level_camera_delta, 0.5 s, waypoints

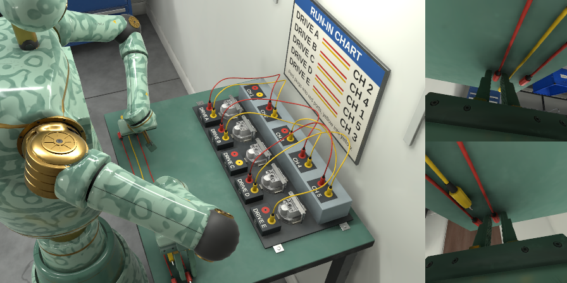R -58 1036 564, 20 80 -56, 94 0 34, 18. L -247 1036 1074, -21 80 56, -94 0 -35, 18. Base. Camera 1052, 0 71 70, 100 0 0

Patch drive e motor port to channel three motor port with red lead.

R500498501500500500482 L501499500500500500482
